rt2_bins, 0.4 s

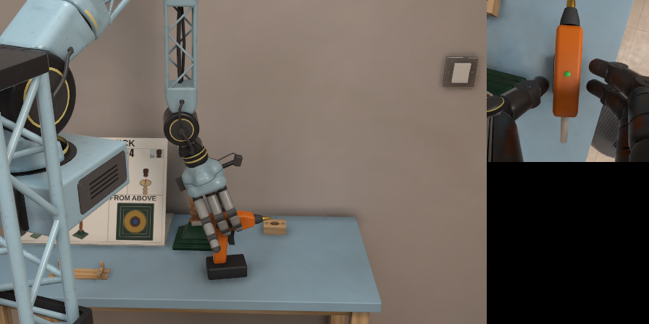R 570 -133 153, 17 -30 -94, -87 -49 0, 52, tips 0 -39 176, 30 36 178, 0 37 178, -30 123 158. Camera -658 -627 878, 87 31 -39, 34 -94 0

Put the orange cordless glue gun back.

0 128 128 128 128 128 128 182 128 132 128 128 124 128 128 123 128 128 128 128
